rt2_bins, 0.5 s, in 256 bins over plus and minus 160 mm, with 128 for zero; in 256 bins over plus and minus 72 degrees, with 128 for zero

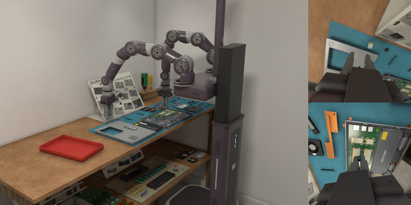R 364 -58 69, -1 -1 -100, -96 -27 1, 10. L 521 353 91, 1 0 -100, 15 -99 0, 34. Base. Camera -928 1764 785, 58 -76 -30, -80 -61 0

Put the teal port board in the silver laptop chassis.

0 102 230 127 128 128 108 255 128 128 128 128 128 128 163 128 128 128
